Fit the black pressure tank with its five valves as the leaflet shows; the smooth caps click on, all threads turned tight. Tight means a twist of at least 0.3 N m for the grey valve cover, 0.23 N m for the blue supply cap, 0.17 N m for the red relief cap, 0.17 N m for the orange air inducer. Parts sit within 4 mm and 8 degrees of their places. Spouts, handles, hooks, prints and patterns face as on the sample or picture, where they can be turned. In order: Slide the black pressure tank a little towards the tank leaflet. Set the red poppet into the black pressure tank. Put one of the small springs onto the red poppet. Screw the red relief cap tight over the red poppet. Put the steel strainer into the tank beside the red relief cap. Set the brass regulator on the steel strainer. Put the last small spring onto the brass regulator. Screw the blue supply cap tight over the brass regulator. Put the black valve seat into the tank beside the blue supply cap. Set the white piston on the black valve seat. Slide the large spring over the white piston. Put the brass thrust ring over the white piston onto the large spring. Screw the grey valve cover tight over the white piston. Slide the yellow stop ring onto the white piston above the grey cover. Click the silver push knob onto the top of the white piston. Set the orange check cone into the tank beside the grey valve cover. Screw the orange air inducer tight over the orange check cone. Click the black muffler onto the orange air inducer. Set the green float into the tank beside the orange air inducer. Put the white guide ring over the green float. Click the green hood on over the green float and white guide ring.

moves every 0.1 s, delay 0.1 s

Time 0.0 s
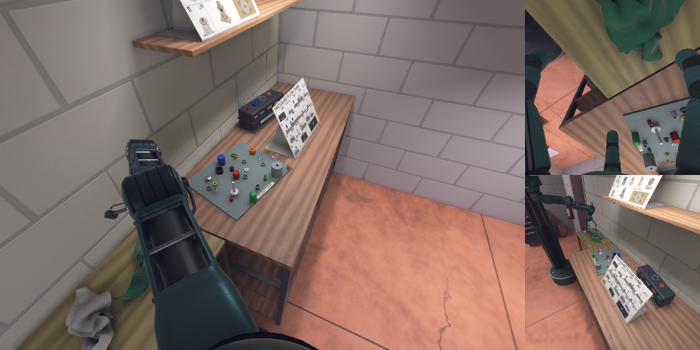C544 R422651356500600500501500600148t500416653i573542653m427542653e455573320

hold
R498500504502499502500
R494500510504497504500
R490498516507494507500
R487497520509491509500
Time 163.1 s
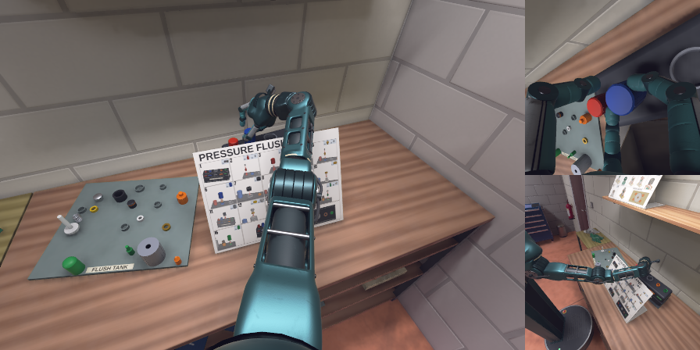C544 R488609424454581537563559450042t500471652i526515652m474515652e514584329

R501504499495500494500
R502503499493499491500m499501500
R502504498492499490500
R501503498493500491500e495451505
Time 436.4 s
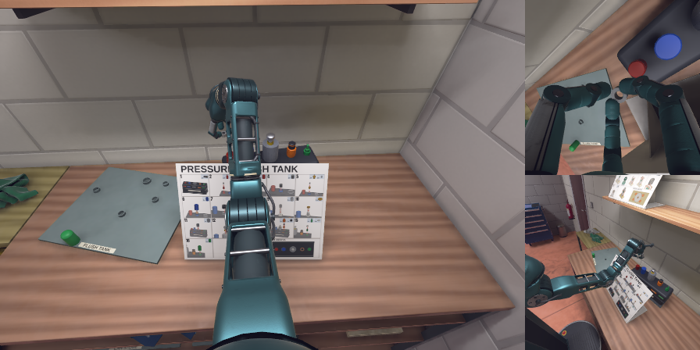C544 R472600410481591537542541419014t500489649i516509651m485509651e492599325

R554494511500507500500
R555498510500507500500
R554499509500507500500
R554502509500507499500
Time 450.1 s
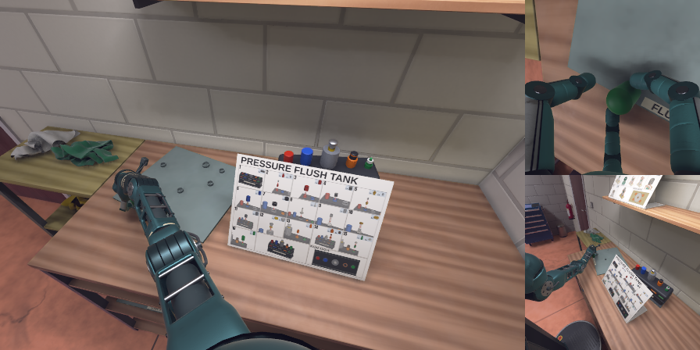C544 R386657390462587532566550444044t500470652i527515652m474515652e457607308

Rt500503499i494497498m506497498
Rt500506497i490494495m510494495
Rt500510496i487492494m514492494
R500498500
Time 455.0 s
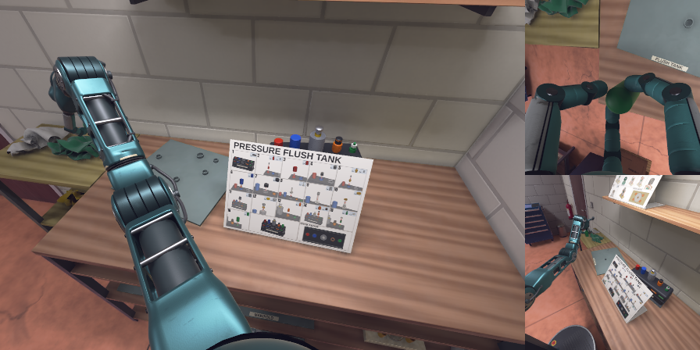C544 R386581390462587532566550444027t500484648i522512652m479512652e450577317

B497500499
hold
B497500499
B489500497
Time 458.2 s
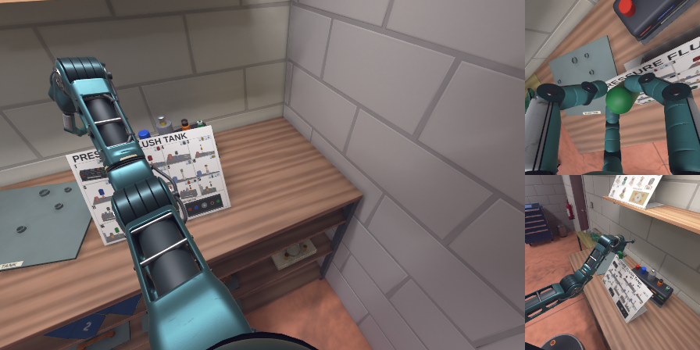C544 R386581390462586533566550444027t500484648i522512652m479512652e451578317

B507500500
B508500500
B509500500
B510500500
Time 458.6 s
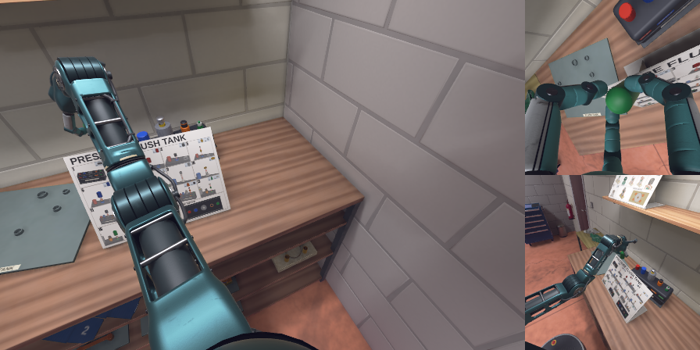C544 R386581390462586533566550444027t500484648i522512652m479512652e450578317

B510500500
B510500500
B511500500
B511500500
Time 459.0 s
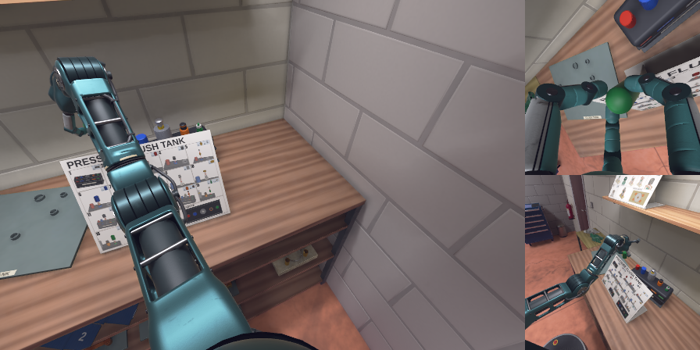C544 R386581390462587532566550444027t500484648i522512652m479512652e450578317

B510500500
B510500499
B510500500
B509500500
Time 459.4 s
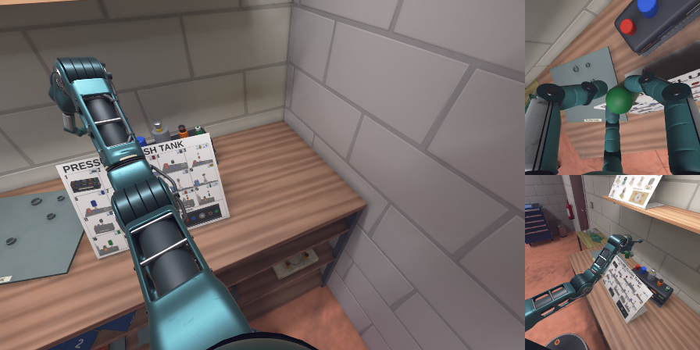C544 R386581390462587532566550444027t500484648i522512652m479512652e450578316

B507500500
B506500500
B505500500
B504500500
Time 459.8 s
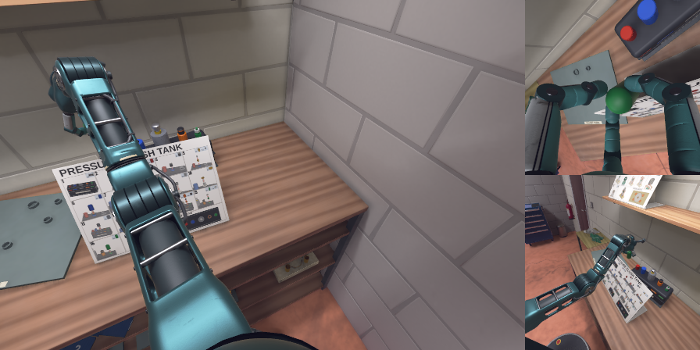C544 R386581390462587532566550444027t500484648i522512652m479512652e450577316

hold
B501500500
B501500500
B503500500
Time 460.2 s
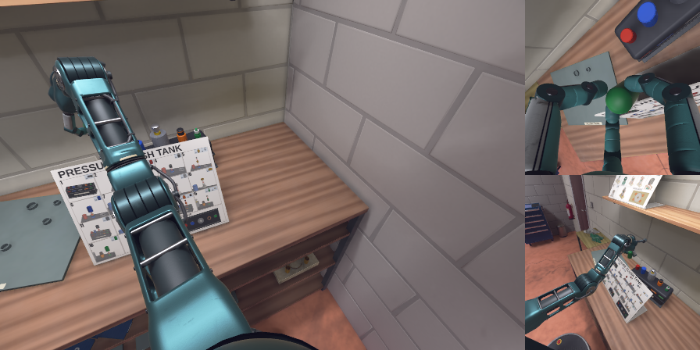C544 R386581390462587532566550444027t500484648i522512652m479512652e450577316

B504500500
B505500500
B506500500
B508500500
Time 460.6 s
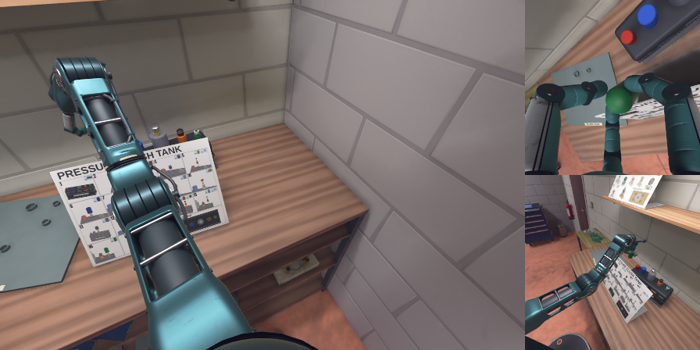C544 R386581390462586533566550444027t500484648i522512652m479512652e450578317

B509500500
B510500500
B511500500
B511500500
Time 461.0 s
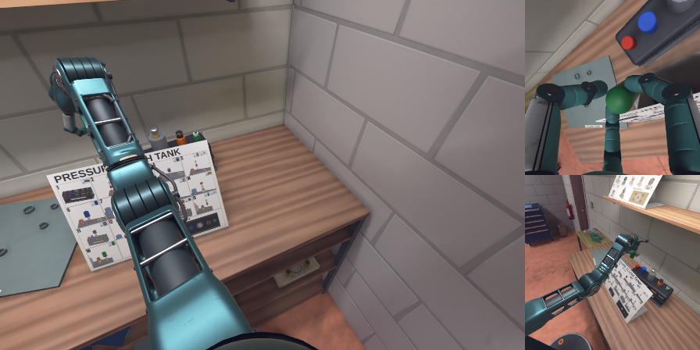C544 R386581390462586533566550444027t500484648i522512652m479512652e450578317

B510500500
B510500500
B510500500
B509500500
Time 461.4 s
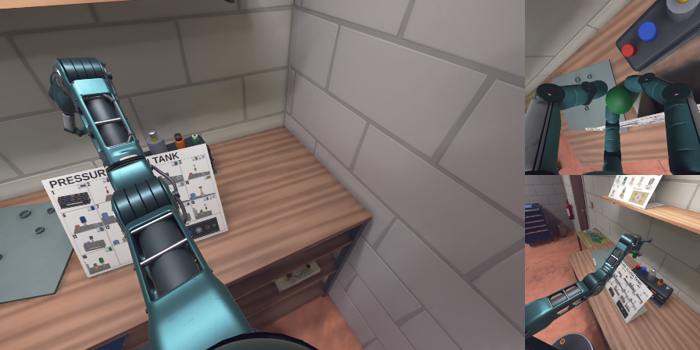C544 R386581390462587532566550444027t500484648i522512652m479512652e450578317

B508500500
B507500500
B505500500
B503500500
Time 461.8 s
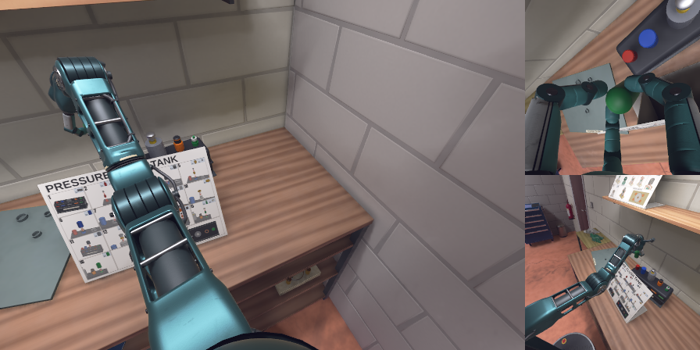C544 R386581390462587532566550444027t500484648i522512652m479512652e450578316

hold
B501500500
B502500500
B503500500
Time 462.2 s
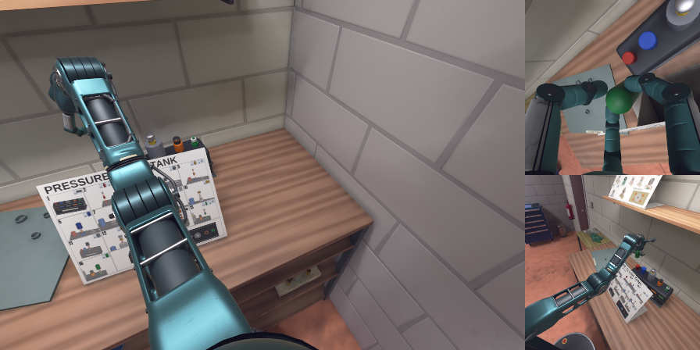C544 R386581390462586533566550444027t500484648i522512652m479512652e450578317

B505500500
B506500500
B507500500
B508500500
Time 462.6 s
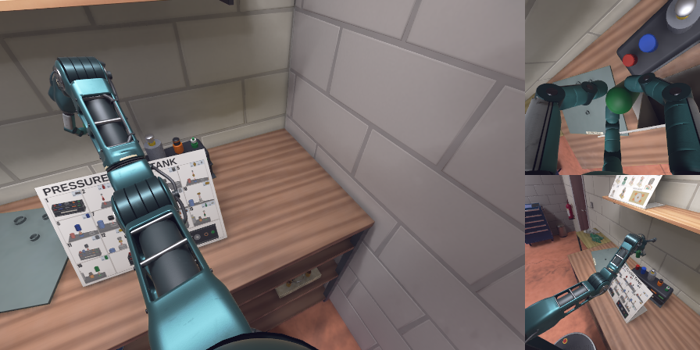C544 R386581390462586533566550444027t500484648i522512652m479512652e450578317

B510500500
B511500500
B510500500
B510500500
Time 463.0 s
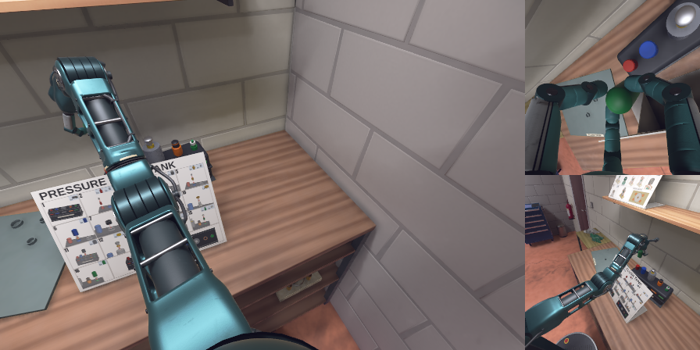C544 R386581390462586533566550444027t500484648i522512652m479512652e450578317

B510500500
B510500500
B509500500
B509500500
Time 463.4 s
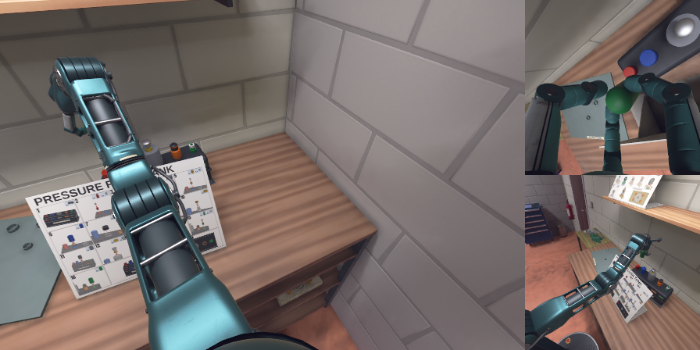C544 R386581390462587533566550444027t500484648i522512652m479512652e450578317

B508500500
B506500500
B504500500
hold
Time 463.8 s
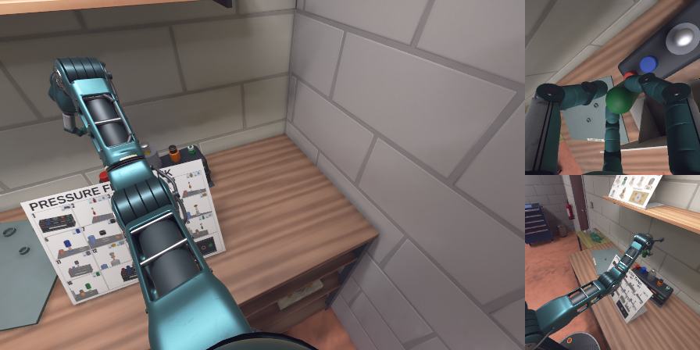C544 R386581390462587532566550444027t500484648i522512652m479512652e450577316

B501500500
B501500500
B503500500
B505500500
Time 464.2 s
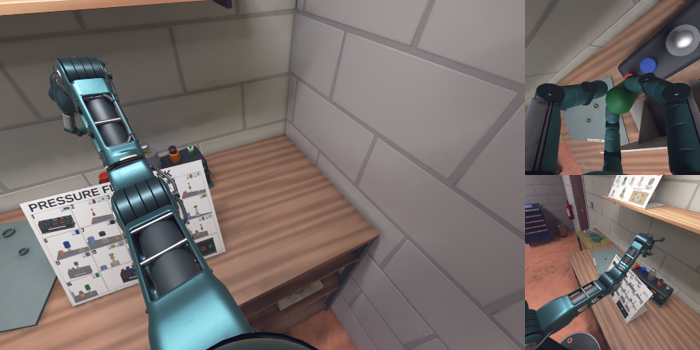C544 R386581390462586533566550444027t500484648i522512652m479512652e450578317

B508500500
B509500500
B510500500
B510500500
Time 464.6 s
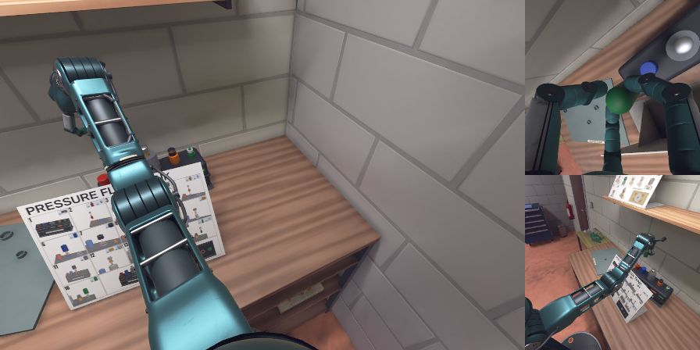C544 R386581390462586533566550444027t500484648i522512652m479512652e450578317

B510500500
B509500500
B508500500
B507500500
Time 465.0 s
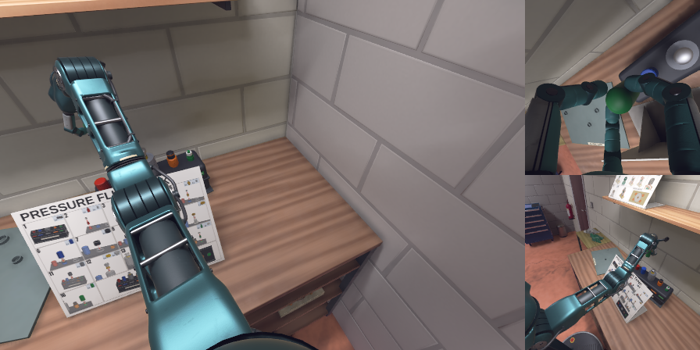C544 R386581390462587532566550444027t500484648i522512652m479512652e450578317

B505500500
hold
hold
hold
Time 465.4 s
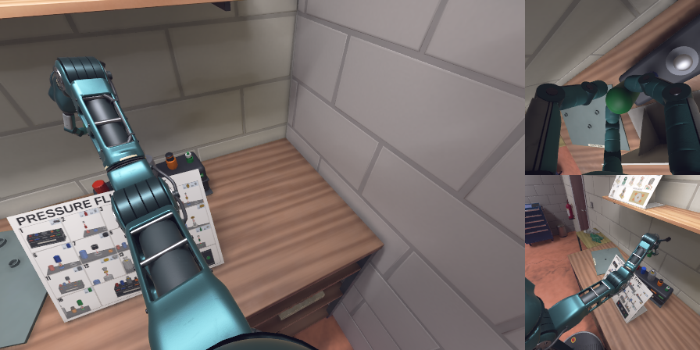C544 R386581390462587532566550444027t500484648i522512652m479512652e450577316

hold
hold
hold
R504495502
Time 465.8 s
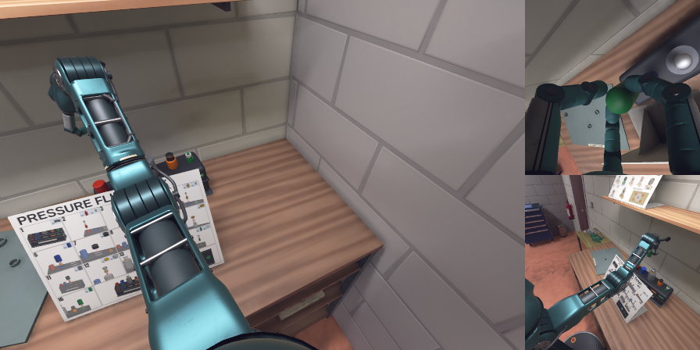C544 R386581390462586533566550444027t500484648i522512652m479512652e450578317

R509492504500499500500
R520498508500498500500
R529510512500498500500
R536519517500498500500
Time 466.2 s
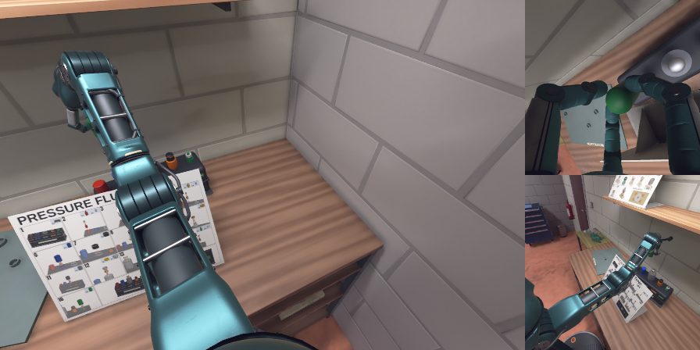C544 R390579392462587532567550445027t500484648i522512652m479512652e453577319

R539523518500497500500
R540525518499497500500
R540524518500497500500
R541524518500497500500
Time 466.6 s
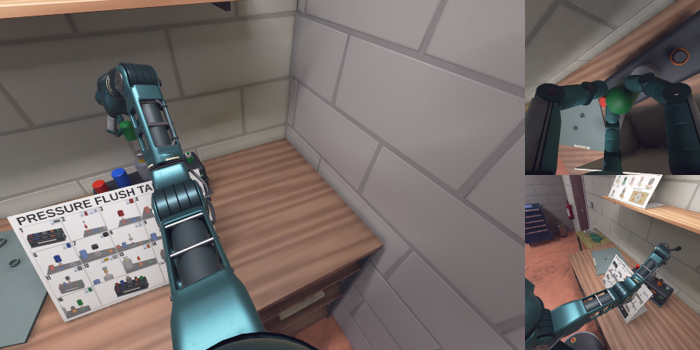C544 R405588398460587531569550447027t500484648i522512652m479512652e463585322

R541525518500497500500
R540526518
R539525518500498500500
R538526517500497500500
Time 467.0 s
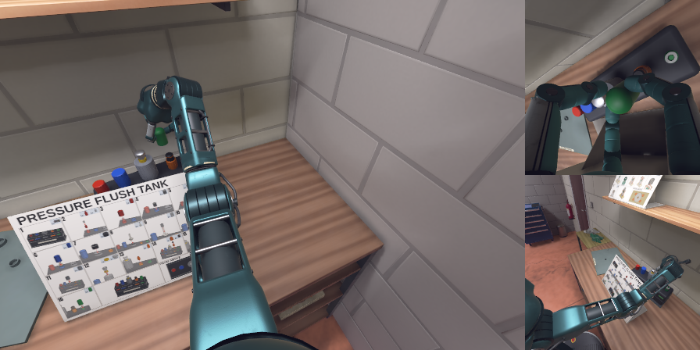C544 R425600407459586529571550450027t500484648i522512652m479512652e478591326

R535526516500497500500
R524524511
R513520506500499500500
R505512502
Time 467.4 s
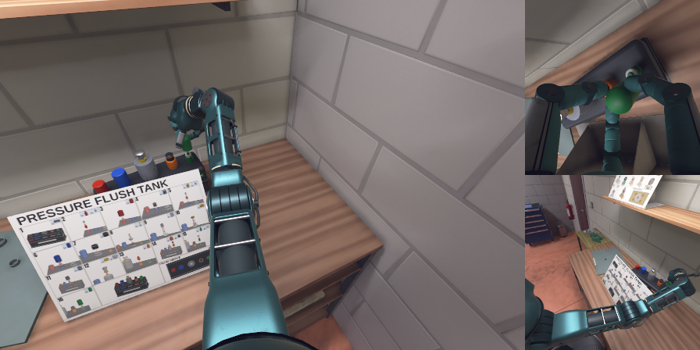C544 R437611412458586528572550453027t500484648i522512652m479512652e485592327

hold
hold
hold
hold
hold
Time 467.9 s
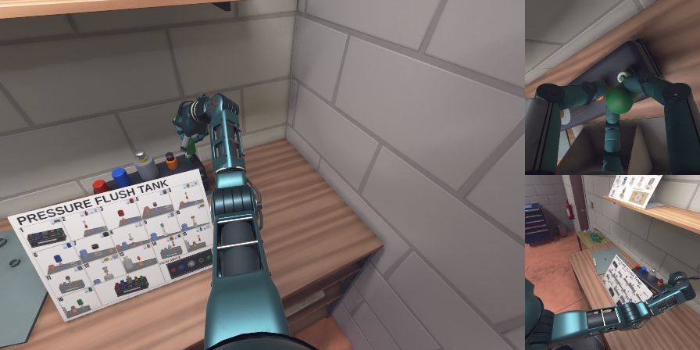C544 R438613413458586528572550453027t500484648i522512652m479512652e485593327

R492503505
R486507509
R487510508
R493512504
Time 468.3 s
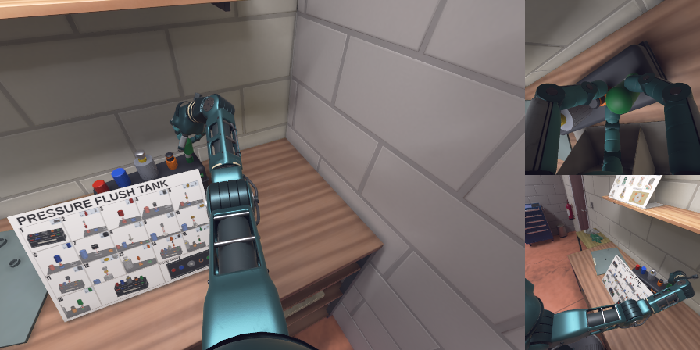C544 R434615415458586527572550453027t500484648i522512652m479512652e484589328

R498517502
R500522500
R500523500
R500520500
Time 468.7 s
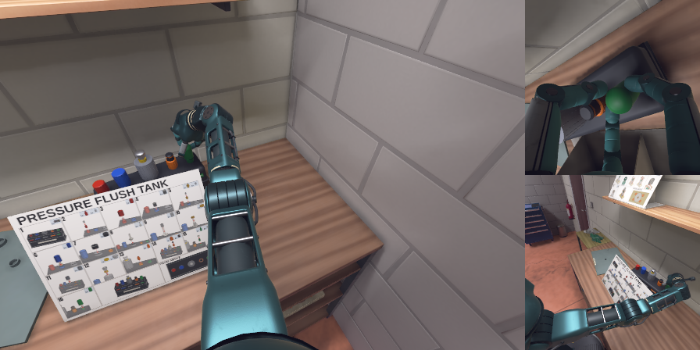C544 R433623416458586527572550453027t500484648i522512652m479512652e483589328

R500512500
hold
hold
hold
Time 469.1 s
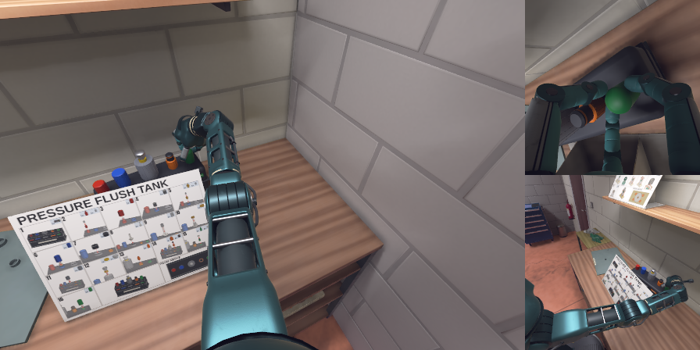C544 R433626416458586528572551453027t500484648i522512652m479512652e483590327

hold
R500503500t500506497i480488489m520489489
R500504500t500515491i469482479m531482479
Rt500518489i465480474m535480474
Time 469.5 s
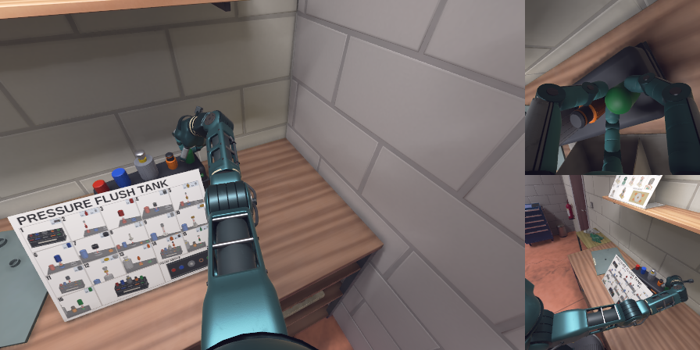C544 R433626416458586528572551453025t500486647i521512651m479512651e483590327

R500505499t500515491m534480475
R500507499i465480475
R500509500t500513492
R500512500
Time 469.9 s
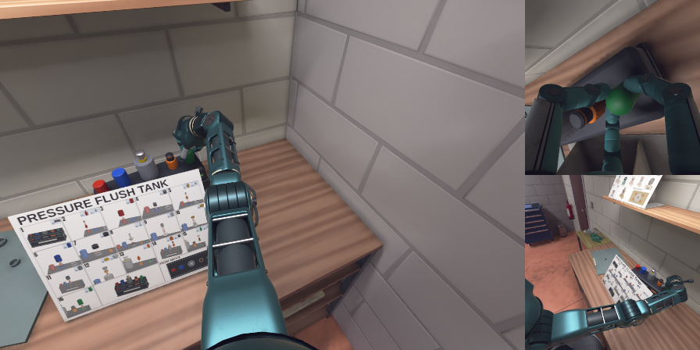C544 R433626417458586528572551453023t500488646i521512651m480512650e483590327

R501515499m534481476
R501518499i465481476
R501521499
R501525499t500515491m533481477
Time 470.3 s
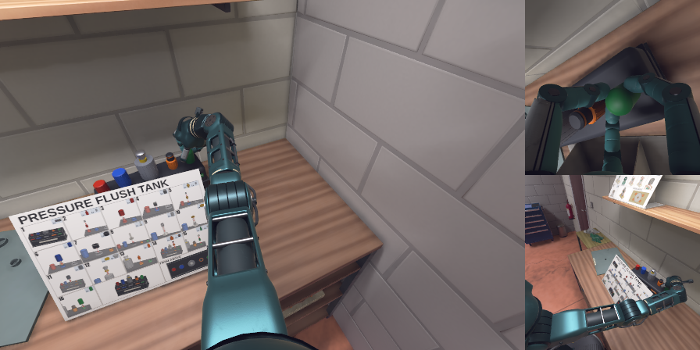C544 R433627418457585529572552454023t500488646i521512651m480512650e483590329

R501528499
R500531500
R501533499
R501534499
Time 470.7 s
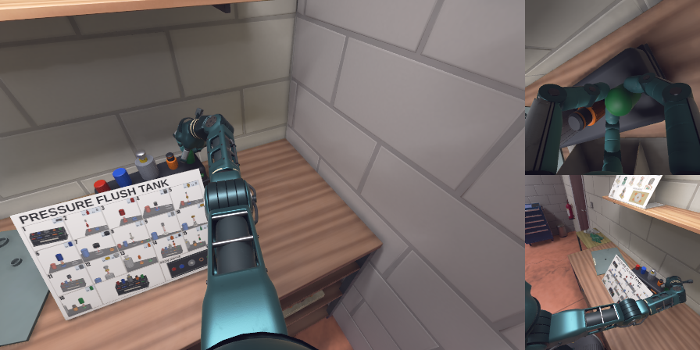C544 R432627419457585530572553454023t500488647i521512650m480512650e482589330

R501532499
R501522499
R501510499
R501504499
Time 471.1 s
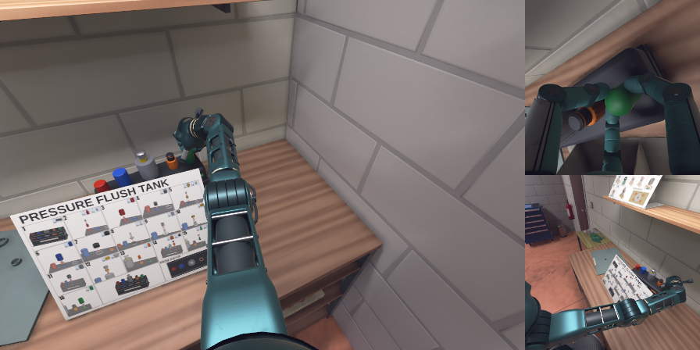C544 R433627418457586529572552454023t500488647i521512650m480512650e483589329

R501499498
R502498498
hold
hold
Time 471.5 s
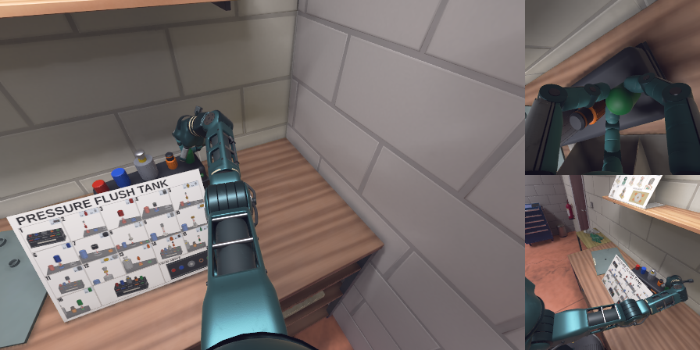C544 R433626416458587528573550453023t500488647i521512651m480512650e483590327

R501499499500500500500
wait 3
Rt500509495i477487488m522487488
Rt500502500i496497499m504498499
Rt500499500i501500500m499500500
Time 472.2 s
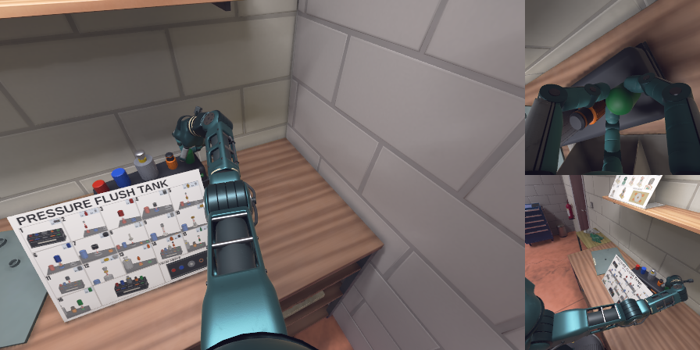C544 R433627416459587528573550453023t500488647i521512651m480512650e483590327

R501499499499501500500t500499500
R501500499t500498499i501500499m499500499
R501500499500501500500t500498499i501501499m499501499
Rt500490502i505503500m495503500
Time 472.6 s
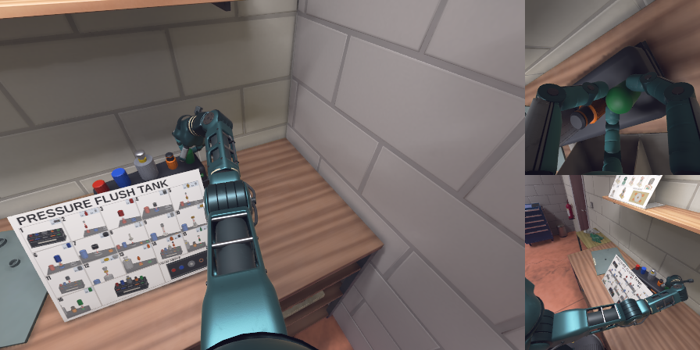C544 R433626416459587527572550452029t500485647i524514651m478513651e483590327

R501499500500501501500t500487504i506503501m493504502
R500499500t500488504i505503501m495503502
R500498500500501500500t500492503i501501501m498501501
R499491500t500495501
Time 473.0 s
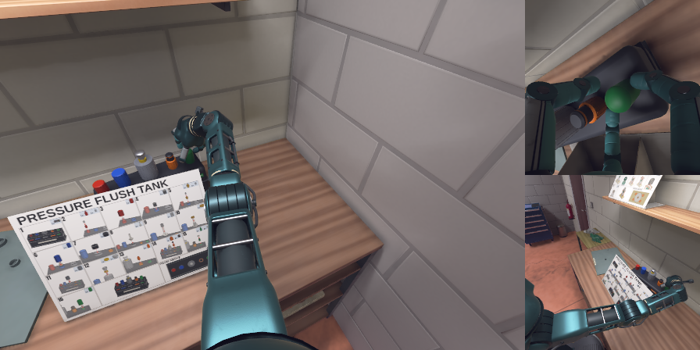C544 R433626416458586528571550451045t500473651i529517652m472516652e483591327

R500481500t500497501
R501475497
R503473494
R506472485
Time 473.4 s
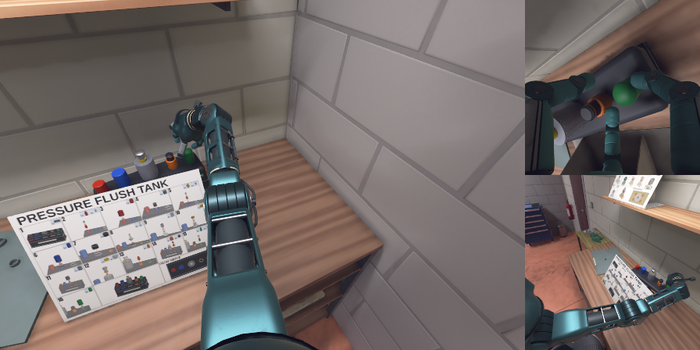C544 R434618415459587528571550451048t500468652i529516652m472516652e483591327

R510469476
R511470471
R511471471
R509479477
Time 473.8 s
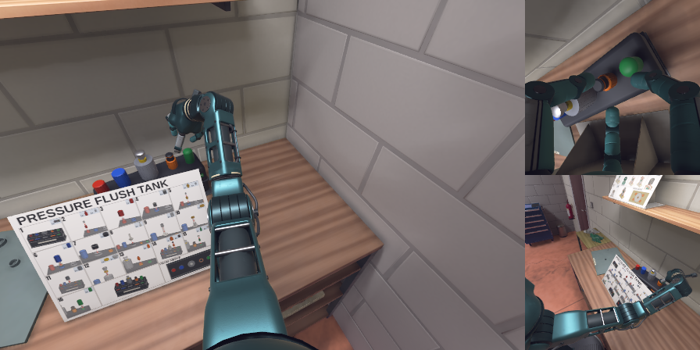C544 R437606405459586529571550451048t500468652i528516652m472516652e484599324

R507488484
R503496492
hold
hold
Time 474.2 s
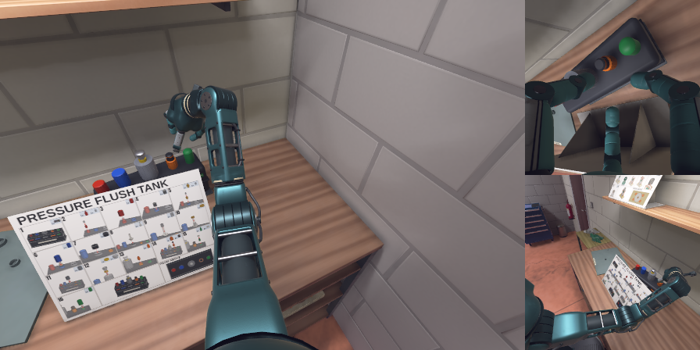C544 R440601400459587529571550451048t500468652i528516652m472516652e485601323

hold
hold
hold
hold
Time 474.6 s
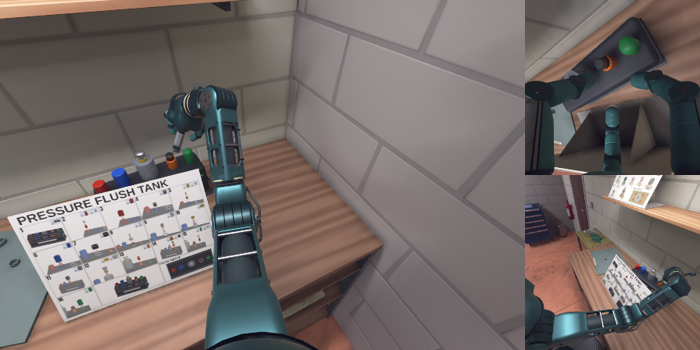C544 R440601400459587528571550451048t500468652i528516652m472516652e485600323

hold
hold
hold
hold
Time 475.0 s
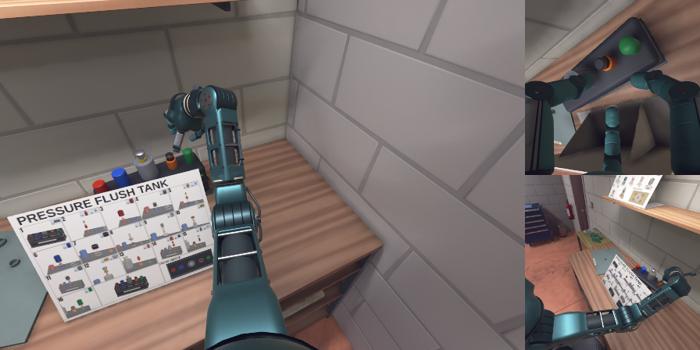C544 R439601400459587528571550451048t500468652i528516652m472516652e485600323

done
